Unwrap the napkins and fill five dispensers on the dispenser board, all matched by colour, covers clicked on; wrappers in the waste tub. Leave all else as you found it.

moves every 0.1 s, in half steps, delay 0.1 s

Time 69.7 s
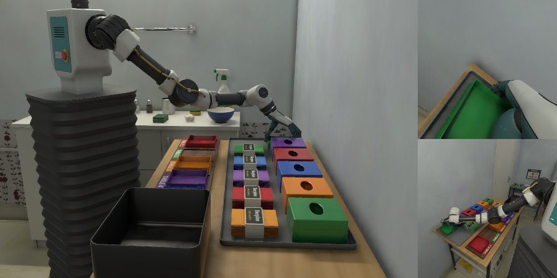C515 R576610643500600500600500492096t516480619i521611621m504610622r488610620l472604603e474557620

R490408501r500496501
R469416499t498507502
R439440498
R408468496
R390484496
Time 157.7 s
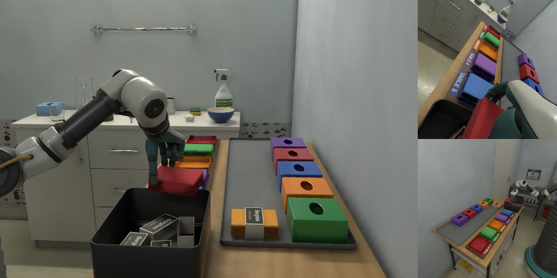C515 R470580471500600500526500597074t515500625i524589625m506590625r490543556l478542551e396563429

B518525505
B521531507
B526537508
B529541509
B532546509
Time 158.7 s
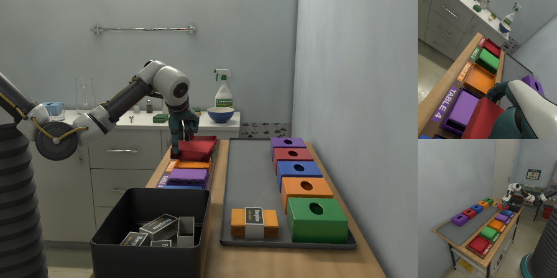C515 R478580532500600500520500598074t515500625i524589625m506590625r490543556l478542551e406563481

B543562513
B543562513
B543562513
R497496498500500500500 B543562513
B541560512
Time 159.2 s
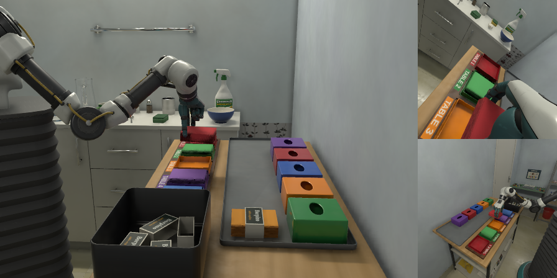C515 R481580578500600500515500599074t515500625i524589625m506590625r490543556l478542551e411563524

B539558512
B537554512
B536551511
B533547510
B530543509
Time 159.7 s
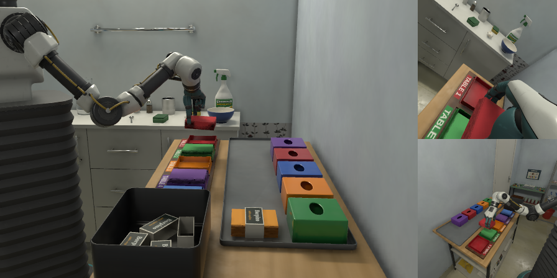C515 R482580619500600500511500599074t515500625i524589625m506590625r490543556l478542551e415563562

B526537508
B523532506
B518527505
B514521504
B510515503
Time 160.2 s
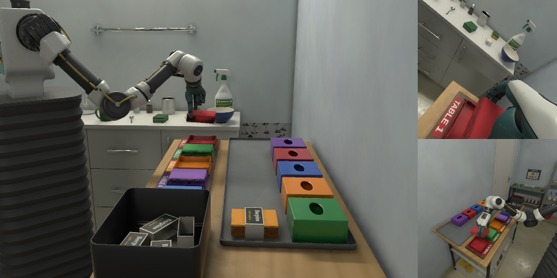C515 R482581644500600500509500600074t515500625i524589625m506590625r490543556l478542551e416563587

B506508502
hold
hold
hold
hold
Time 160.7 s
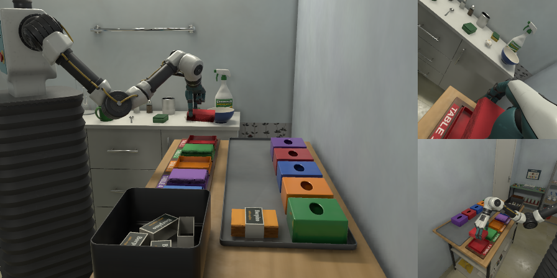C515 R482580647500600500508500600074t515500625i524589625m506590625r490543556l478542551e416563593

hold
R497520501
R498544496499500502500
R497566491499498504500
R498568492
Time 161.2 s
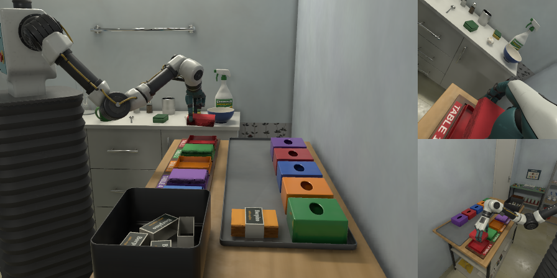C515 R482587647499600500508501600074t515500625i524589625m506590625r490543556l478542551e415564593

R497560493501500503500
R497544498
R497522501
R497506501
hold
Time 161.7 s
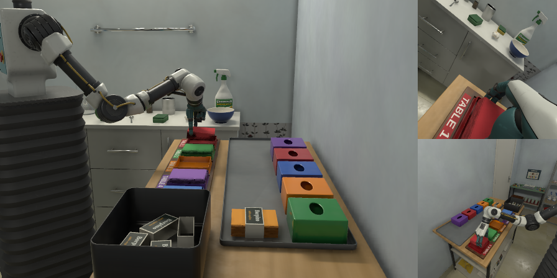C515 R482599646497600500508500600074t515500625i524589625m506590625r490543556l478542551e412566592

hold
R498504499
R498512496
R497516498500498500500
R498514499
R504508501
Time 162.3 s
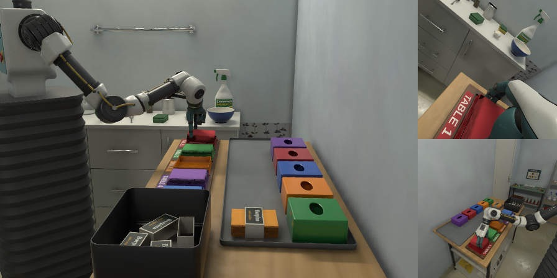C515 R482602646497600500507500600074t515500625i524589625m506590625r490543556l478542551e412566592

R507506500
R502508501499500494500
R494512501
R493508500499500494500
R496500499
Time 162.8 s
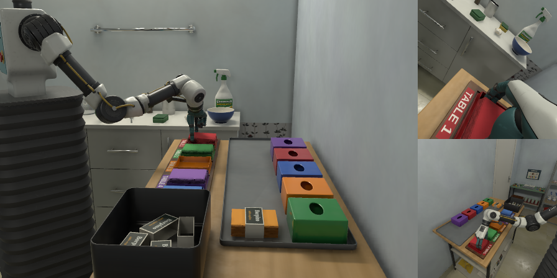C515 R483606646499600499507501600074t515500625i524589625m506590625r490543556l478542551e411567592

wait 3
Rt501507501i499498501m500498500r500499502l500499501
Rt500499500i500505501m500505500r500498506l500499503
Rt500495500i500510500m500509500r500499506l501497506
Rt500494500i500509500m500508500r500498508l501498507
Rm500506500r500499505
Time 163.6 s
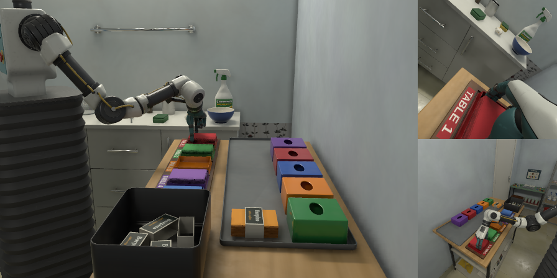C515 R483606645500600499507501600082t515498625i524595626m506595625r490541561l478540554e411567592

R497492501i500501500m500502500r500499503
R502466497
R509436487t500501500
R528418466
R544416448
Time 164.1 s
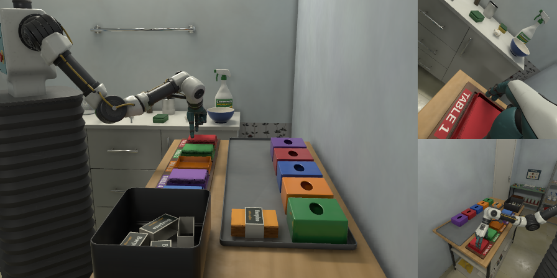C515 R484600644500600499507501600092t515493625i524600626m507600625r490540566l479539559e413566591

R546430446502500501500
R536448457
R518470476
hold
hold
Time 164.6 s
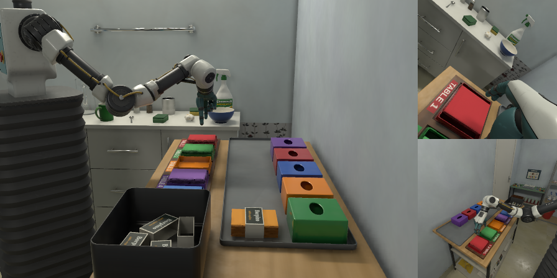C515 R493585633500600500507500600091t515494625i524600626m507600625r490540566l479539559e422557583

hold
hold
hold
R497498498
hold
hold
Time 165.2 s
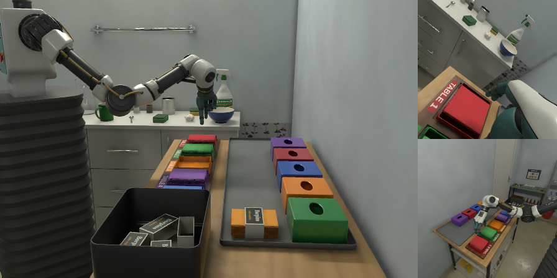C515 R493585633500600500507500600091t515494625i524600626m507600625r490540566l479539559e422557583

hold
B500499500
B499497500
B497495500
B495492500
B494488500
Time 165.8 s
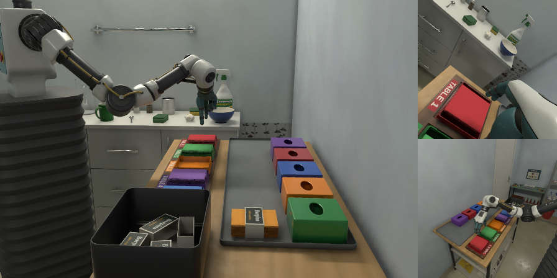C515 R493585632500600500507500600091t515494625i524600626m507600625r490540566l479539559e422557582

B493485500
B491483500
B489481500
B488477500
B487475500
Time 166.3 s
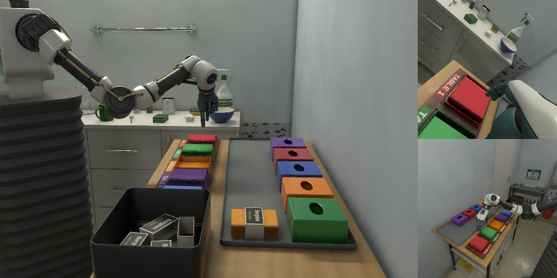C515 R495585623500600500507500600091t515494625i524600626m507600625r490540566l479539559e423557573

B486473500
B485470499
B483467499
B482466500
B481464500
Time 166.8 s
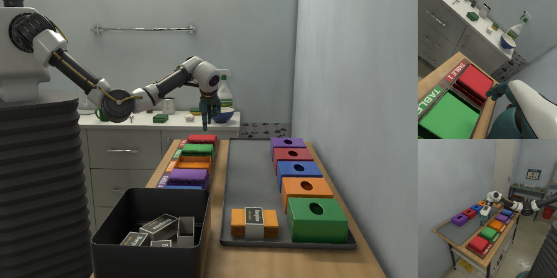C515 R497585607500600500507500600091t515494625i524600626m507600625r490540566l479539559e426557557

B481463500
B479460500
B479459500
B478458500
B478457500
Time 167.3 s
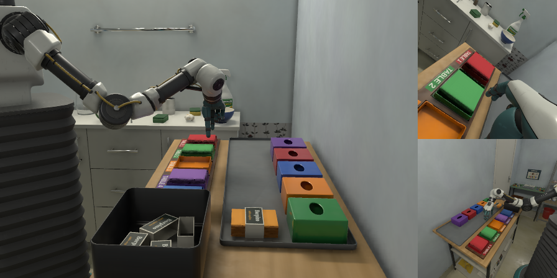C515 R500585585500600500507500600091t515494625i524600626m507600625r490540566l479539559e429557535

B477456500
B477455499
B477455499
B476454500
B476454500
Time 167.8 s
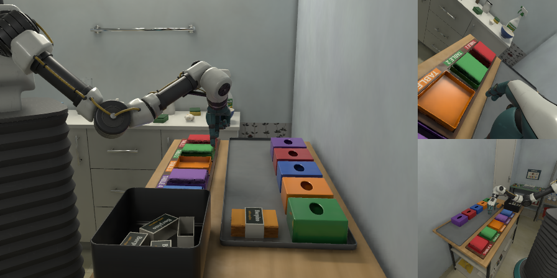C515 R503585559500600500507500600091t515494625i524600626m507600625r490540566l479539559e432557509

B476454500
B477455499
B477455500
B477456500
B477457500
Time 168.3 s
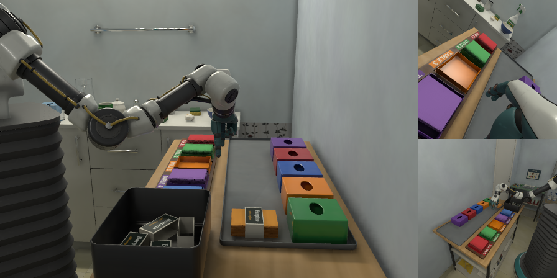C515 R507585532500600500507500600091t515494625i524600626m507600625r490540566l479539559e436557483

B478458499
B479459499
B480460500
B480462500
B481463500
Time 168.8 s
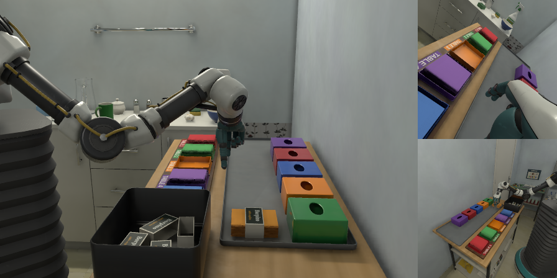C515 R510585508500600500507500600091t515494625i524600626m507600625r490540566l479539559e439557459

B482465500
B483467500
B484470500
B485472500
B487475500
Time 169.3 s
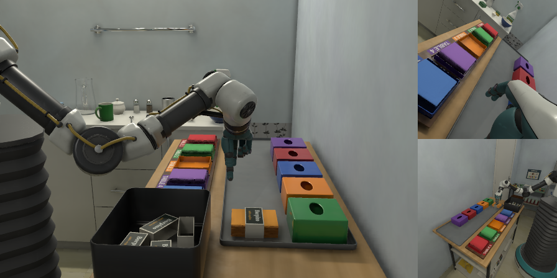C515 R513585488500600500507500600091t515494625i524600626m507600625r490540566l479539559e442557439

B488477500
B489479500
B491482500
B492485500
B494488500
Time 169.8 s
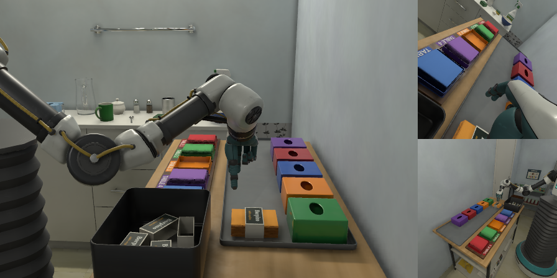C515 R515585475500600500507500600091t515494625i524600626m507600625r490540566l479539559e443557426

B495490500
B497493500
hold
hold
hold
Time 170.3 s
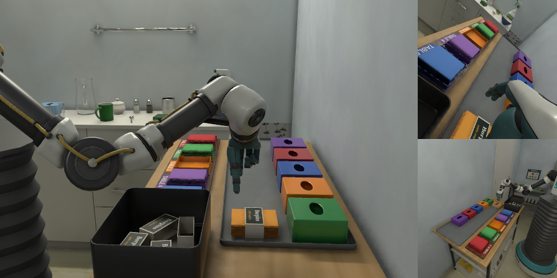C515 R515585470500600500507500600091t515494625i524600626m507600625r490540566l479539559e444557421

R498522499t500494499i500506499m500506500
R502550494
R502572489t500495499
R504572491500502500500
R502566494
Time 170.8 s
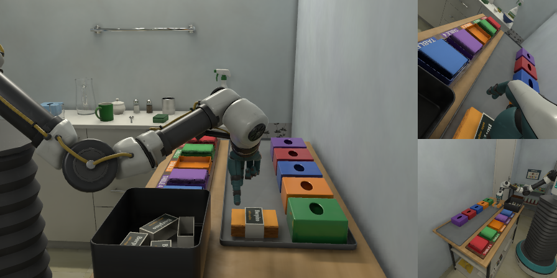C515 R516594470500600500507500600096t515489623i524606624m507606625r490540566l479539559e443558421

R499552497
R498540499
R497532501
R497518501
hold
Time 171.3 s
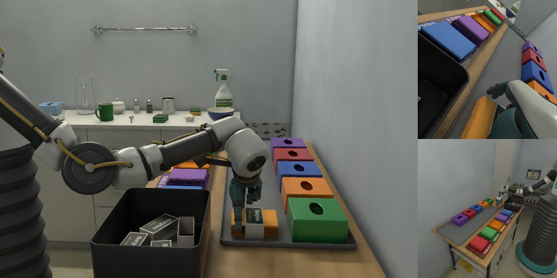C515 R517608468499600500508500600096t515488623i524606624m507606625r490540566l479539559e441560423

hold
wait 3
R497494501
hold
hold
hold
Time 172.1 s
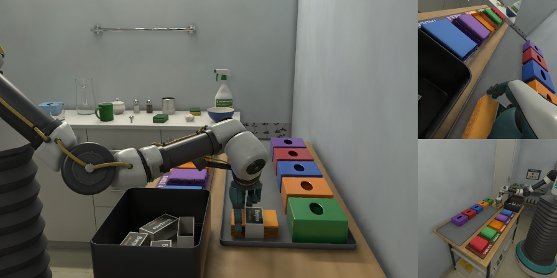C515 R517609468500600500508500600096t515488623i524606624m507606625r490540566l479539559e441560423

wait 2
Rt500514501i500488501m500491500
Rt500517501i500485501m500488500
Rt500515501i500487500m500489500
Rt500506500i500496500m500488500
Rt500507500i500494500m500495500
Rt500503501i500493501m500495500
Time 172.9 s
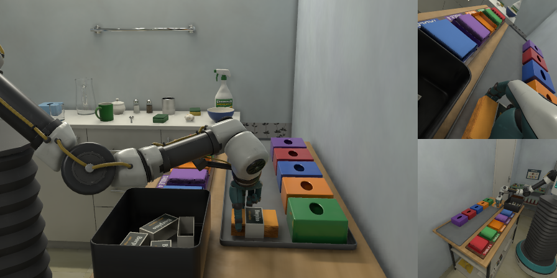C515 R517609468500600500508500600077t515501624i524593625m507593626r490540566l479539559e441560423

Ri500494500
Rm500495500
Rt501501500i499495500m500495500
hold
Rt501503501i499497501m500499500
Rt500510501i500496500m500497499r500500499l500500499
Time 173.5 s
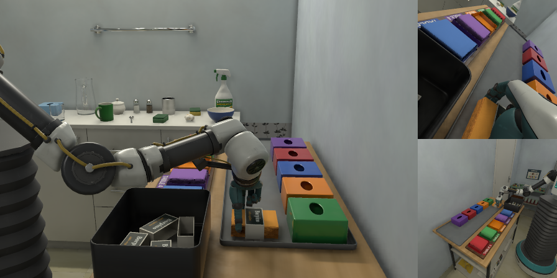C515 R517609468500600500508500600078t515496624i524589625m507589626r490540566l479539559e441560423

Rt500515501i500493500m500495499r500500497l501500497
Rt500516501
R497486501i499493500r500500497l501501497
R497458501t500514501i499493500m499494500r500500497l501501497
R497428501
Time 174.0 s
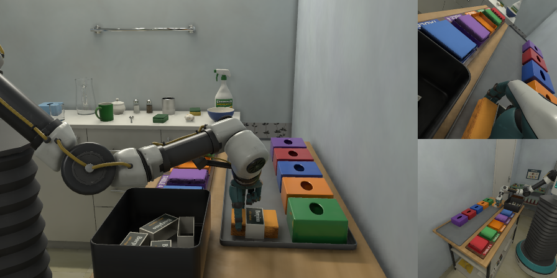C515 R517608468500600500508500600073t515500624i524588625m507589625r490540562l479539556e441560423

R497410501r500500497l500500498
R494402501l500500498
R488404499500502500500r499501497
R476412493500506500500l500501498
R446430483500514500500
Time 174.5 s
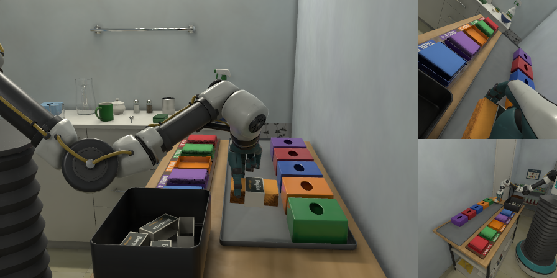C515 R515585468500600500509500600073t515500624i524588625m506589625r490540558l479540552e444557419

R417448473498522499500r500501499l500501499
R399462468500526500500l500501499
R397468470500526500500r500501499
R413474475502522501500r500501499
R438482485502516501500r500502499
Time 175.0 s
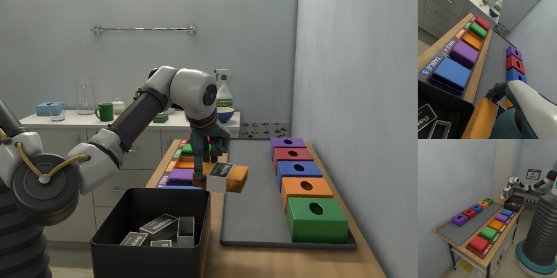C515 R494574461501600499529501596073t515500624i524588625m506589625r490542556l478541551e434558394

R467490495
hold
hold
hold
R499496502
